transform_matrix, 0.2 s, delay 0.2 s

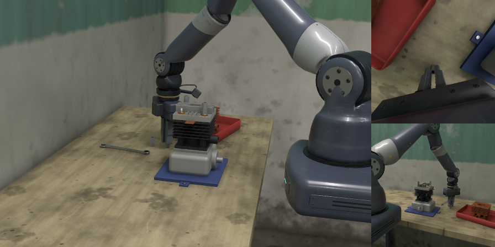R 518 -268 787, 1 -1 -100, -68 74 -1, 12. Base. Camera 203 1101 1238, 18 -94 -27, -98 -20 3
matrix: -0.736 -0.677 0.008 0.518 -0.677 0.736 -0.006 -0.268 -0.002 -0.010 -1.000 0.787; gripper: 0.012
base: 0.000 0.000 0.000

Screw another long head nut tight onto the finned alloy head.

matrix: -0.733 -0.680 0.006 0.518 -0.680 0.733 -0.004 -0.268 -0.001 -0.007 -1.000 0.802; gripper: 0.000
